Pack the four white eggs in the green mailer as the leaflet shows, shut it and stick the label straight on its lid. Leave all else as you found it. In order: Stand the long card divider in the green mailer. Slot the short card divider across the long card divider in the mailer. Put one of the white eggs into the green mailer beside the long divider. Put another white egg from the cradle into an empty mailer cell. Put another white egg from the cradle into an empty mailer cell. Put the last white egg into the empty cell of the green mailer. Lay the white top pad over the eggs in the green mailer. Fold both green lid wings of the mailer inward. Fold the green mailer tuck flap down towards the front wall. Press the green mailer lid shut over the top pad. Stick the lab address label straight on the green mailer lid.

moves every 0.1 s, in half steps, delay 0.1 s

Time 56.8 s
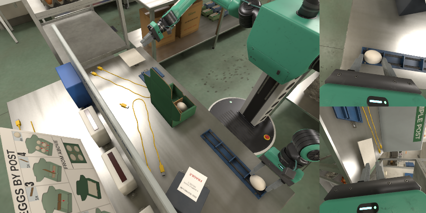C553 R473662483426542448465409476018e572622582 L587673292464590475443500582057e699622287

L502498500500500500497
hold
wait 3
L502490500
L500480502
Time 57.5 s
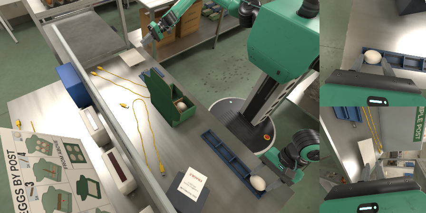C553 R473662483426542448465409476018e572622582 L587673292464590476443500582054e699622287

L496464508
L489452517
L476446537
L463446556
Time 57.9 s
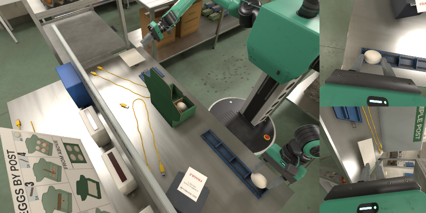C553 R473662483425542448465409476018e572622582 L586666293464590476443500582054e697620287

L450454571e422474496
L446464577e414472499
L443478583e408476503
L443492585500500498500e399482509
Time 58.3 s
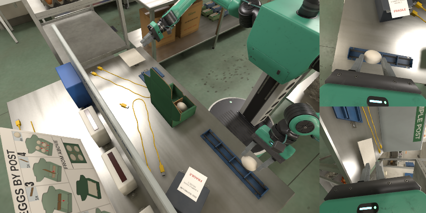C553 R473662483425542448465409476018e572622582 L576657307464590475443500582054e683615286

L441498587502500498500e399484513
L439500587
L441498585
L441500587
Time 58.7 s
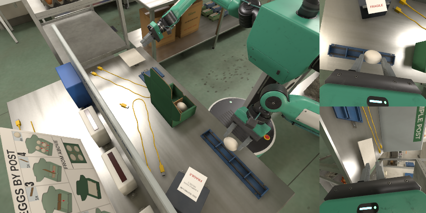C553 R473662483426542448465409476018e572622582 L563656325465591476443500582054e662612289

L441500587502500498500
L441500585e402488543
L441498585e403488549
L441498585500502500500e407490553
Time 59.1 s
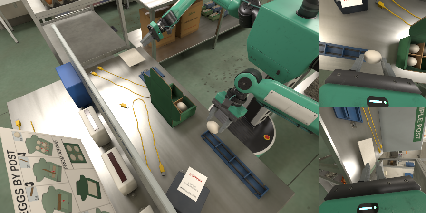C553 R473662483426542448465409476018e572622582 L550657343466591477443500582054e641610296

L441498585502502498500
L441500587
L439500587
L441498585500500500500
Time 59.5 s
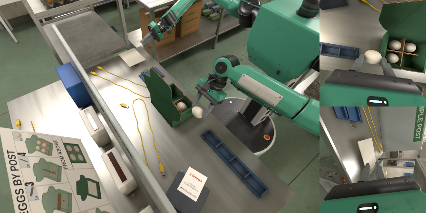C553 R473662483426542448465409476018e572622582 L537657362468592478444500583054e622608308

L441498585
L441498585502500500500
L443500583
L448498575502500500500
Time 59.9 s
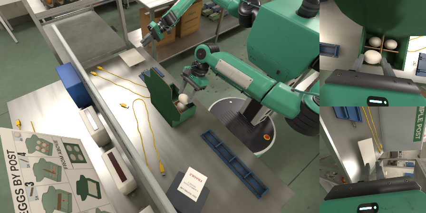C553 R473662483426542448465409476018e572622582 L524657380468592478444500583054e606609324

L461498556
L476498537
L491498516
L500498504500502500500
